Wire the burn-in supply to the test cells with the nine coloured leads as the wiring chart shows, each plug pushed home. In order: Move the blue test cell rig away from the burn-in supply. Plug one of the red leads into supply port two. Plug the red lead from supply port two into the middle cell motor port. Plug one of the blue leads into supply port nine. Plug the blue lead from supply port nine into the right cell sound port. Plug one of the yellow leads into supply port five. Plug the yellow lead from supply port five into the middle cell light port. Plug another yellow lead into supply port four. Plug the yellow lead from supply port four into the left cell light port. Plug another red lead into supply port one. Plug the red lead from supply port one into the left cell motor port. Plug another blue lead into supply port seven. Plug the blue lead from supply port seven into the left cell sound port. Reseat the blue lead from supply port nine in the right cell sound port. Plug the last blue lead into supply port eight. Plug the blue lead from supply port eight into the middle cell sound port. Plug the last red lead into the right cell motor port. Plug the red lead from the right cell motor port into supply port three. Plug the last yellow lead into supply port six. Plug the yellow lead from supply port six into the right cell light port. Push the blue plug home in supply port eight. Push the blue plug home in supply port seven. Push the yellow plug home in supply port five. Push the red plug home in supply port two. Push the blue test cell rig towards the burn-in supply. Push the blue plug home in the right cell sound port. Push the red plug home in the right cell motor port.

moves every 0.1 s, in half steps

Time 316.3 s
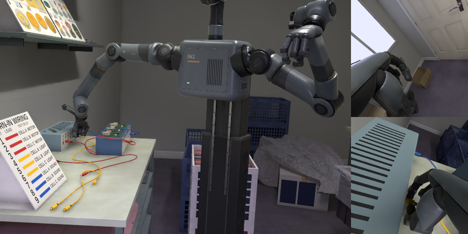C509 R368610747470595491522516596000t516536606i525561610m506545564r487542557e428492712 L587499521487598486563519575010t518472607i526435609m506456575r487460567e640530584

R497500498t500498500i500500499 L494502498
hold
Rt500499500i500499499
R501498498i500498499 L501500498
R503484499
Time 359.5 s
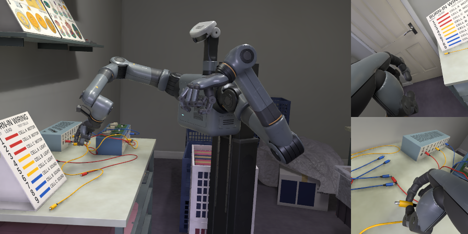C509 R401594636470593479460507591000t517533607i525554609m506545563r486543557e432511700 L516537519482598493591519537010t518472607i526435609m506456575r487460567e597566551

R507498468500494500500 L507500500 B500500488
R506498473498494499500 L506500499 B500500489
R505500475498494499500 L506500499500498500500 B500500491
R503500478500496500500 L508500498 B500500492
R504500481500496500500 L508500498 B500500494
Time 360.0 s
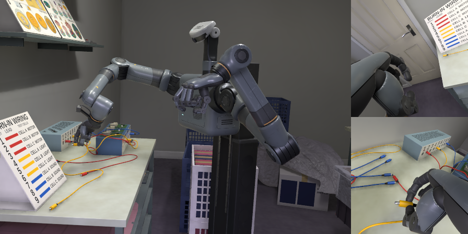C509 R401594634471593479459508591000t517533607i525554609m506545563r486543557e433512699 L513537520482598493592519535010t518472607i526435609m506456575r487460567e593567550

R504498483 L508500498 B500500496
R503500488499498502500 L508500498500498500500
R502500489 L508500498
R502500494500498500500 L508500498500498500500
R502500494 L506500499
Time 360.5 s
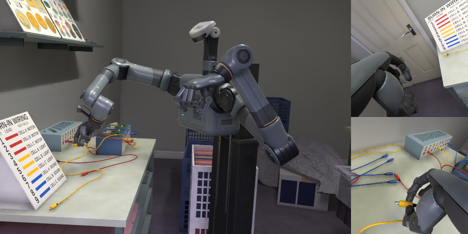C509 R402594632471593478458508590000t517533607i525554609m506545563r486543557e433512698 L514537520482598493591519536010t518472607i526435609m506456575r487460567e592568551

hold
R500500500
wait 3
L500498500
Re499496497 L500492500e500494500
Re498494496 L500486500e500486500
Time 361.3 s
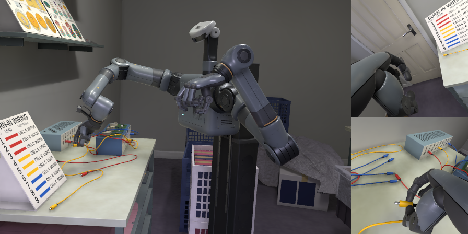C509 R402594632471593478458508590000t517533607i525554609m506545563r486543557e433511697 L514536520482598493591519536010t518472607i526435609m506456575r487460567e593566551

R500502500e499492494 L500482500e502482501
Re497490493 L502480501e502478501
Re497488493 L502474501e500474500
Re497484493 L500468500e499470502
Re497482491 L500464500e499466502
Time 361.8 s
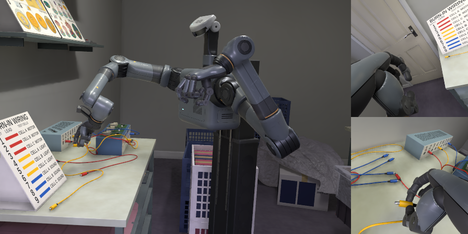C509 R402594632471593478458508590000t517533607i525554609m506545563r486543557e432509696 L515530520482598493591519536010t518472607i526435609m506456575r487460567e593560551

Re498482489 L499464502e502462501
R500502500e498484489 L499462502e500462500
Re498482489 L500458500e500458500
Re498480489 L500456500e500456500
Re500480490 L500458500e500458500
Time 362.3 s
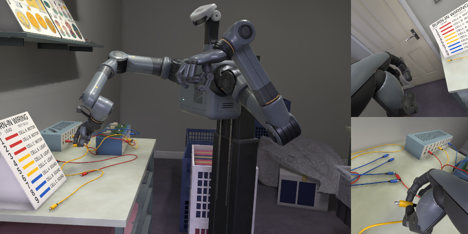C509 R402594632471593478458508590000t517533607i525554609m506545563r486543557e432503693 L514519520482598493591519536010t518472607i526435609m506456575r487460567e593549551

Re500482490 L502458501e500458500
Re500482490 L502458501e500458500
Re500482490 L500460500e500460500
Re501484491 L500462500e500462500
Re501486491 L500464500e500464500
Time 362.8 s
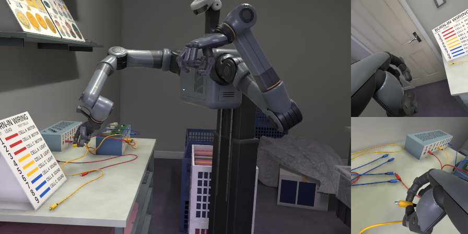C509 R402594632471593478458508590000t517533607i525554609m506545563r486543557e432499690 L515508520482598493591519536010t518472607i526435609m506456575r487460567e593538551

R500498500e501486491 L500468500e502468501
Re502488494 L500472500e500472500
Re502490494 L500478500e500478500
Re501492496 L500482500e500482500
L500486500e500488500
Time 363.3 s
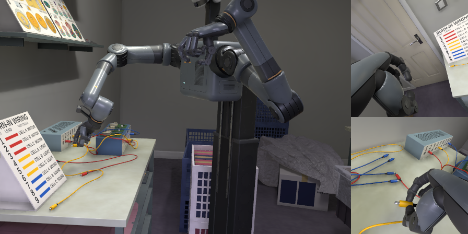C509 R402594632471593478458508590000t517533607i525554609m506545563r486543557e432496687 L514501520482598493591519536010t518472607i526435609m506456575r487460567e593531551

Le500492500
hold
hold
R496474519500502500500
R489452541500506500500
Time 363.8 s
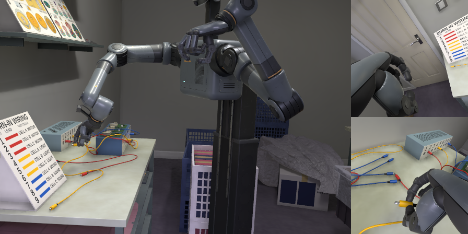C509 R402592633471593478458508591000t517533607i525554609m506545563r486543557e432494689 L514500520482598493591519536010t518472607i526435609m506456575r487460567e593530551

R479448573500510500500t503507497 L501496503
R473454600500514500500t503509497i499492496
R469462617500516500500t503507497i500493496 L501498503
R468472621501516498500t502509496i499492495
R468480621501518498500t502507497i499493496
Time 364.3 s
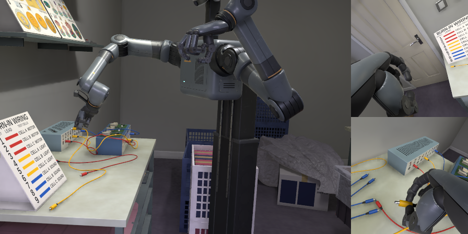C509 R394581660468593482470508595000t517534607i525554609m506545563r486543557e432483712 L514500520482598493591519536010t518472607i526435609m506456575r487460567e593530551

R469484619501518498500t502506497i499494496
R471488621503518499500
R471490623502520501500
R470494625500520500500
R471496623501520498500e533484559
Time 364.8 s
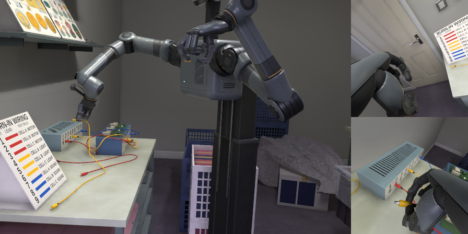C509 R386578693466593488487508599000t517533607i525554609m506545563r486543557e440479733 L515500520482598493591519536010t518472607i526435609m506456575r487460567e593530551

R474498623503520499500
R474502620502520501500
R474508623500522500500
R476512624500524500500
R481520623500526500500
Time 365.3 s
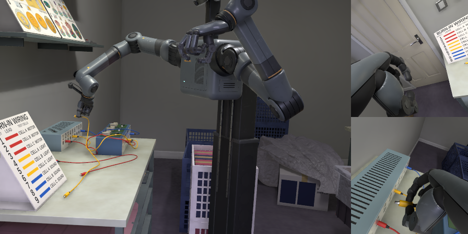C509 R378579727465593496508508599000t517533607i525554609m506545563r486543557e447479745 L515500520482598493591519536010t518472607i526435609m506456575r487460567e593530551

R489532609501526498500
R507556561501524498500t502507497
R524578507500522500500t502509497i499492496e473536472
R527584475502514501500t502510496i499491495e467540460
R518578466t503511495i499490494e471542461
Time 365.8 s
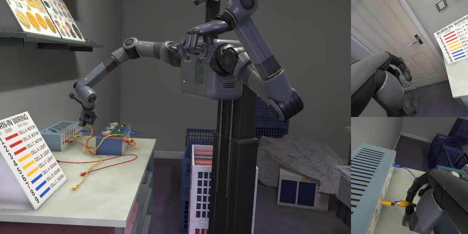C509 R380596740465594504528507596000t517534608i525554609m506545563r486543557e443487741 L514500520482598493591519536010t518472607i526435609m506456575r487460567e593530551

R510568478t503512494i499489493e480540469
R505556493t503514493i499488492e487536477
R502532501
hold
R500498500499500502500t504511494i499489493
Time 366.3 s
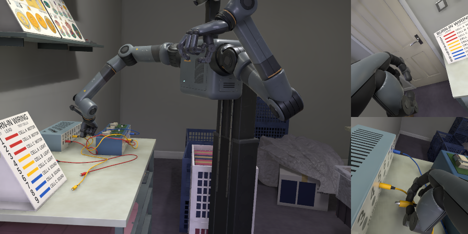C509 R382608737465594504529507596000t516534607i525554609m506545563r486543557e440495735 L514500520482598493591519536010t518472607i526435609m506456575r487460567e593530551

R501498498t503507497i499493496
Rt503506498i499494497
hold
Rt503506497
R490506500500504500500t503510495i499491494m500500501
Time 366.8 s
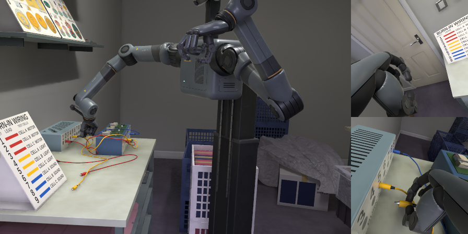C509 R382608737465594504529507595000t517534608i525554610m506545563r486543557e440495736 L514500520482598493591519536010t518472607i526435609m506456575r487460567e593530551

R479512503499508502500i499490494
R473518501499510502500t502511495i499489494
R470518501499512502500
R472512502499508502500t503514493i499487492
R477504501t504516492i499486490
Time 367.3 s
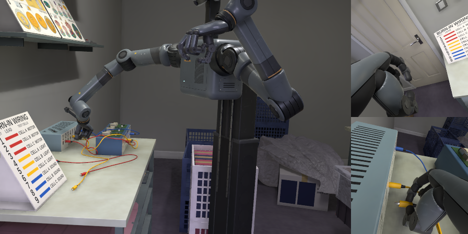C509 R375612738464593506537508593000t517534608i525554610m506545564r486543557e438502730 L514500520482598493591519536010t518472607i526435609m506456575r487460567e593530551

R487500501t504514493i499488492m500500499
R496500499t503511495i499490494
hold
R500500500
hold
hold
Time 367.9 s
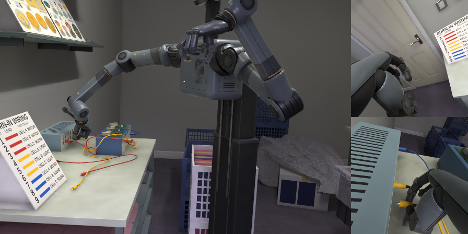C509 R373612738464593506537508593000t517534608i525554610m506545563r486543557e438503729 L515500520482598493591519536010t518472607i526435609m506456575r487460567e593530551

hold
R502500501
hold
R501500503500502500500
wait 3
R495498497500498500500
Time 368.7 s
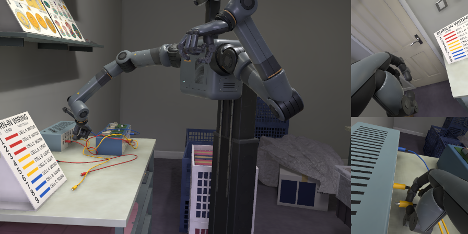C509 R373612738464593506537508592000t517534608i525554610m506545563r486543557e438503729 L515500520482598493591519536010t518472607i526435609m506456575r487460567e593530551

R489496498
R487496498
R488498499
R492500497499498502500
R494500498t504513494i499488492
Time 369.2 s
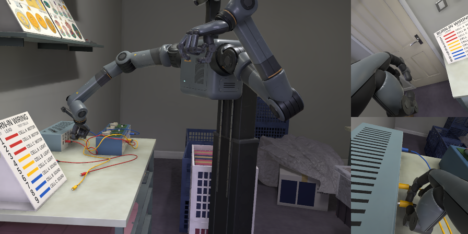C509 R371611738464593505536509593000t516534608i525554610m506545563r486543557e437504728 L515500520482598493591519536010t518472607i526435609m506456575r487460567e593530551

Rt505515492i499486490
Rt505517491i499484489
R494498498500500500500t506520489i499482486
R492496497499500497500t506522487i499480484
R491496496500500493500
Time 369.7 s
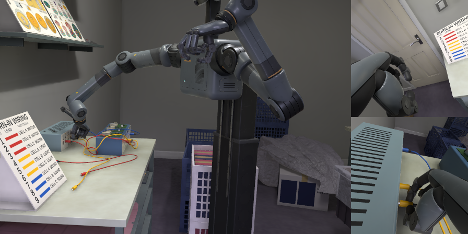C509 R370611738466594505536508593000t516535607i525554610m506545563r486543557e437504728 L515500520482598493591519536010t518472607i526435609m506456575r487460567e593530551

R489496495
R485498494t506521488
R480498494
R476496493
hold
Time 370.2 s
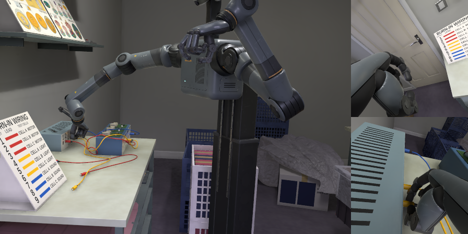C509 R369611738467594506537507593000t515536607i525554610m506545563r486543557e437506726 L515499520482598493591519536010t518472607i526435609m506456575r487460567e593530551

hold
R495500497
R501500498t506515492i499483489
R503500499t502505498i499494497
Rt499500500i500501500
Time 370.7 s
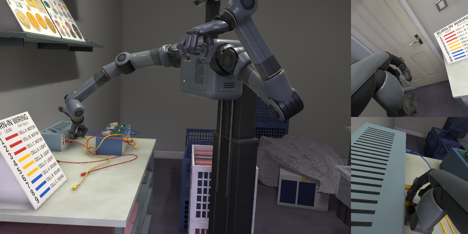C509 R369611738467594506537507593000t515535607i525555610m506545563r486543557e437505727 L515500520482598493591519536010t518472607i526435609m506456575r487460567e593530551

Rt499499500
R498502499t499498500i500502500
R500502500t500497499i500501499 L497500501
Rt500495500i500503499
Rt500496500i500504500
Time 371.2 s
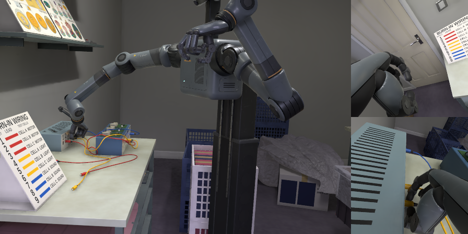C509 R368611738467594505536508593004t514531607i525558609m506545563r486543557e437505727 L514500520482598493591519536010t518472607i526435609m506456575r487460567e593530551

Rt500499500
Rt500501500i500503500
R501496503t501499500i501506500m500499503r500499502
R503482502t502497500i501508499m500500506r500498506
R509470501i501508499m500501507r500497507
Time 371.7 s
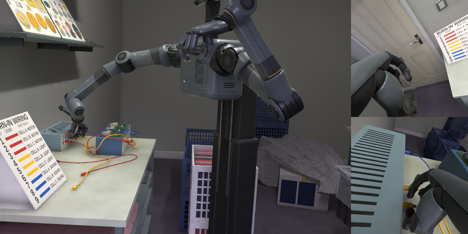C509 R369608738467594506536507593010t516529607i526566609m506544567r487541560e437504728 L514500520482598493591519536010t518472607i526435609m506456575r487460567e593530551

R532468500i500503500m500500506r500498506
R556472500t501499500i500498500m500500505r500500505
R560478497m500499505 L503500499
R553482497
R530492499r500500501
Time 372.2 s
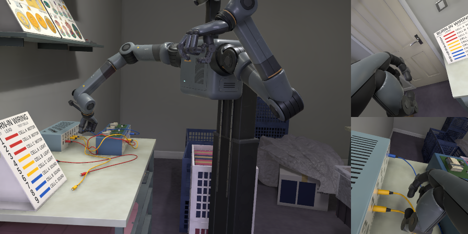C509 R382602738466594505536508593011t517527607i526565609m506544574r487541566e441492737 L515500520482598493591519536010t518472607i526435609m506456575r487460567e593530551

R510498500
hold
hold
hold
hold
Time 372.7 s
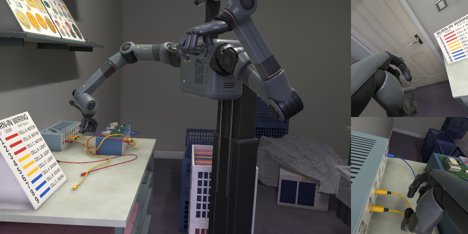C509 R383602738467594505536508593011t517528607i526565609m506544575r487540567e441492738 L514500520482598493591519536010t518472607i526435609m506456575r487460567e593530551

R502500501
R501500506 L503500499 B500500503
R503500509500502500500 L506500499 B500500506
R505500511 L511500498500498500500 B500500510
R507500512500502500500 L515500496500496500500 B500500513
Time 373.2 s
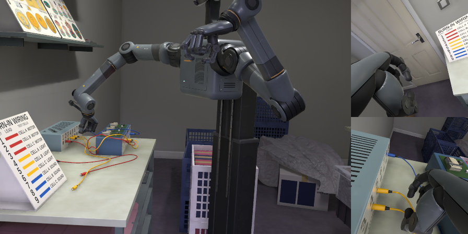C509 R382602736467594505536508593011t517528607i526565609m506544575r487540567e441492737 L519500519482598493590519539010t518472607i526435609m506456575r487460567e595530552

R510500517500504500500 L517500497500496500500 B500500516
R512500525500504500500 L514500497 B500500518
R513500533500506500500 L511500498500498500500 B500500519
R516500537500506500500 L508500498 B500500520
R518500544500508500500 L507500500 B500500522
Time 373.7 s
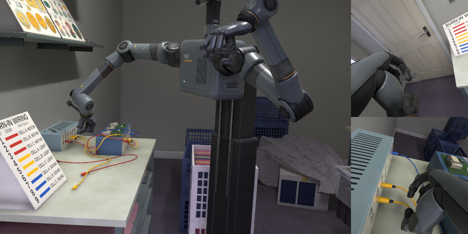C509 R381602733467594504534508594011t517528607i526565609m506544575r487540567e438491734 L532500517483598491586519547010t518472607i526435609m506456575r487460567e603531557

R520500545500508500500 L507500500500498500500 B500500523
R522500546500508500500 L506500499 B500500523
R522500549500508500500 B500500522
R523500552500508500500 L500498500 B500500521
R523500552500508500500 L497498501 B500500520
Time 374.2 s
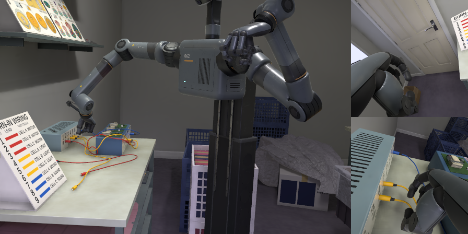C509 R380602732466594504533508594011t517528607i526565609m506544575r487540567e436488730 L546500516484598489581519555010t518472607i526435609m506456575r487460567e612532562

R521500548500508500500 L494500501 B500500518
R518500544500508500500 L494500501500502500500 B500500516
R518500541500508500500 L493500500 B500500514
R516500537500506500500 L491500499500502500500 B500500512
R513498531500506500500 L490500500500502500500 B500500509
